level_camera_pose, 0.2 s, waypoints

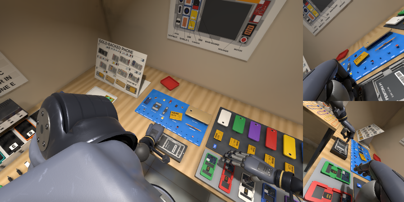R 361 628 128, -19 97 18, -70 -26 67, 96, tips 15 -12 123, 21 106 124, 4 106 125, -13 107 122, -28 104 102. L 49 677 316, 18 93 33, -43 37 -82, 0, tips 21 -44 80, 17 -48 125, 6 -43 75, -10 -40 66, -22 -39 60. Base. Head 51 51. Camera 717, 0 78 63, 100 0 0
R590657282481597518430474567096t500500500i500500500m500500500r500500500l500500500 L512669329518593533457537418000t500500500i500500500m500500500r500500500l500500500 B500500500 E500500

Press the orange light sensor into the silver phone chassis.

L512666329518593533457537418000 E499500
